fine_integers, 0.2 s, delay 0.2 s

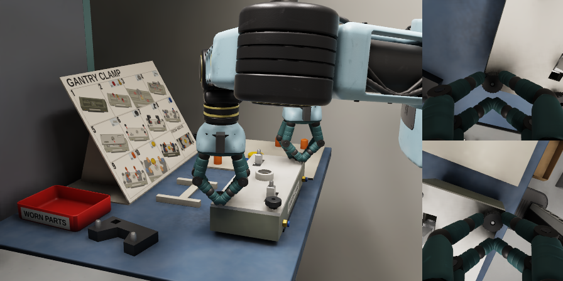R 324 -130 75, 0 0 -100, -94 -35 0, 18, tips 18 -17 131, 19 17 131, -19 6 127, -19 -4 126. L 421 157 75, 1 0 -100, -96 -29 -1, 14, tips 21 14 129, 19 -16 131, -19 -5 127, -19 5 127. Base. Camera 199 834 370, 32 -91 -26, -94 -33 0
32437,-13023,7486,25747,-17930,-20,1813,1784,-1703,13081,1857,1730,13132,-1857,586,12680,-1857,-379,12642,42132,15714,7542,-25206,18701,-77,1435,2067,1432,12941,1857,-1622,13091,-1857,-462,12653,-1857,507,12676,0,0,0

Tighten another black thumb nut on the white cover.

32376,-12666,7529,25626,-18230,29,0,1791,-1357,12932,1857,1138,12882,-1857,240,12482,-1857,-33,12444,41873,16321,7510,-25129,18822,-21,56,2024,1136,12793,1857,-1080,12844,-1857,-115,12455,-1857,160,12478,7,11,8
